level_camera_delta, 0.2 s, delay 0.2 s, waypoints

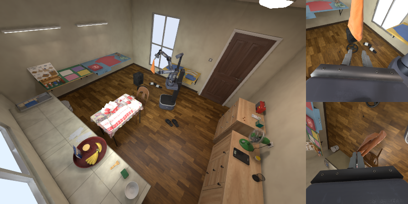R 132 1013 2414, -53 84 -3, 84 53 -12, 2. L 220 1196 2149, -30 50 82, 94 0 34, 30. Base. Camera 1563, 7 71 70, 100 -10 0

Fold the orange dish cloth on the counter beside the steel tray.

R500500500500500500498 L500500500 B587469493
